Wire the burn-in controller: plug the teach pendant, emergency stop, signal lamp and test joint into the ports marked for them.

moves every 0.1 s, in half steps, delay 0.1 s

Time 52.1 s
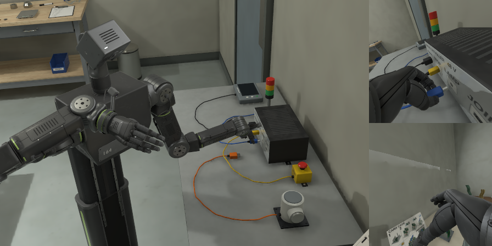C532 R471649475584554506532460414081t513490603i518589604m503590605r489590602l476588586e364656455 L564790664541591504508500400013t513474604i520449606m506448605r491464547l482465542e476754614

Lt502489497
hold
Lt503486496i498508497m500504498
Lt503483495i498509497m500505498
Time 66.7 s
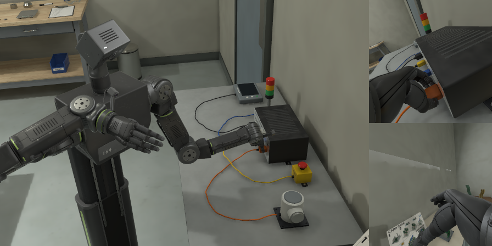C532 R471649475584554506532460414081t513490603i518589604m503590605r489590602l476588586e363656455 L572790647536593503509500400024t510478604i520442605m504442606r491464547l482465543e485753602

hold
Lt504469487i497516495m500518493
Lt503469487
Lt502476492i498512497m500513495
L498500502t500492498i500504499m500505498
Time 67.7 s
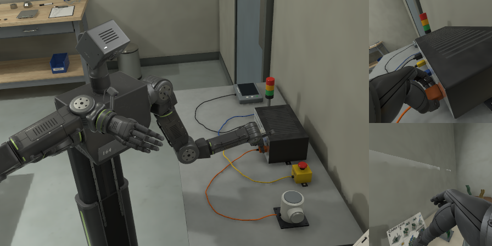C532 R471649475584554506532460414081t513490603i518589604m503590605r489590602l476588586e363656455 L572790647536593503509500400030t510482604i521440605m504440606r491464547l482465543e485753602

L478444501t501508500i500492500m500492500r500500502l500501501e491504477
L462426502500502500500t502513500i499488500m501488499r500502505l501502504e488506456
L435422504500508498500t502514500i499487500m501487499r500501503l500501503e472510439
L411432507501514496500r500501505l500500504e444514451
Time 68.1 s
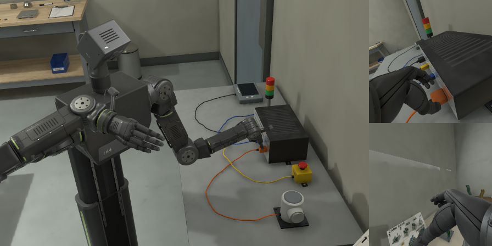C532 R471649475584554506532460414081t513490603i518589604m503590605r489590602l476588586e364656455 L567779647537593502507499400053t512493604i520427606m505428605r491465551l482466546e482754596

L398442510501518496500m500496500r500501504l500501503e418516479
L394448513501518496500i500499500l501501503e399514516
L403454513501518496500l501501502e406510521
L416462510501514496500r500500501e424506509
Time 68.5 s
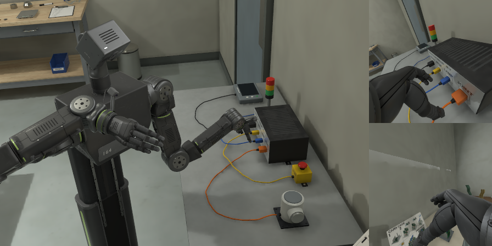C532 R471649475584554506532460414081t513490603i518589604m503590605r489590602l476588586e364656455 L552770649539592499498500400062t512498604i520423606m505424605r491466555l482467549e467756596

L438472508500510498500l500500501e452502494
L458480503500508498500e470500492
L478488503
L490496502500502500500
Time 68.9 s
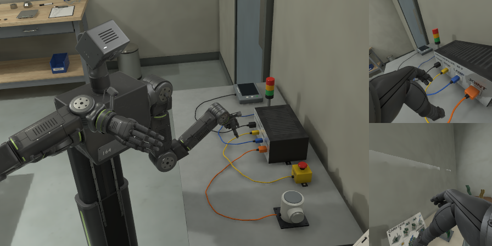C532 R470649475584554506532460414081t513490603i518589604m503590605r489590602l476588586e364656455 L541765650541591497492500400062t512498604i520423606m505424605r491466555l482467550e460757595

hold
L498500502
hold
hold
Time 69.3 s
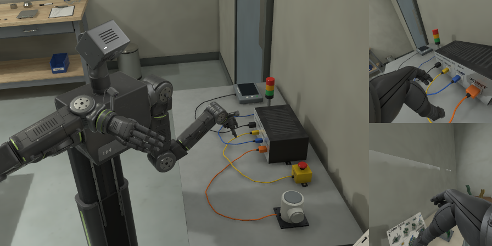C532 R471649475584554506532460414081t513490603i518589604m503590605r489590602l476588586e364656455 L541765650541591496491500400062t512498604i520423606m505424605r491466555l482467550e460757595

hold
hold
hold
hold
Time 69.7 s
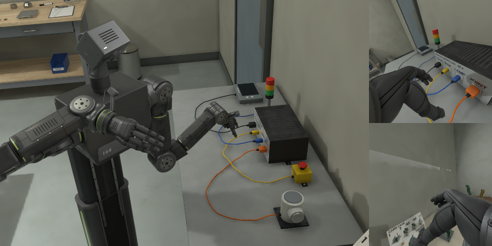C532 R471649475584554506532460414081t513490603i518589604m503590605r489590602l476588586e364656455 L541765650541591496491500400062t512498604i520423606m505424605r491466555l482467550e460757595

hold
hold
hold
hold
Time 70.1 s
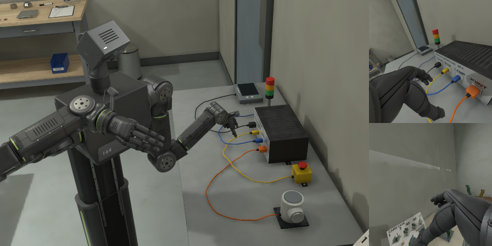C532 R471649475584554506532460414081t513490603i518589604m503590605r489590602l476588586e364656455 L541765650541591496491500400062t512498604i520423606m505424605r491466555l482467550e460757595

done
